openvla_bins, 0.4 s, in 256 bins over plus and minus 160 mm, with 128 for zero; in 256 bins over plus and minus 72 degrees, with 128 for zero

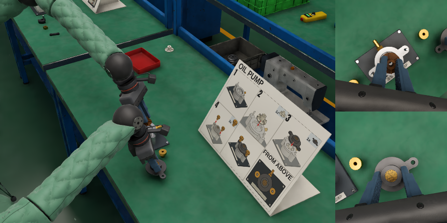R -39 165 1252, 35 68 64, 20 61 -76, 37. L -77 20 1358, 38 79 48, -31 60 -74, 16. Camera 966, -1 -78 -63

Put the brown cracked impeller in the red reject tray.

128 128 128 128 128 128 63 127 122 129 128 128 128 0
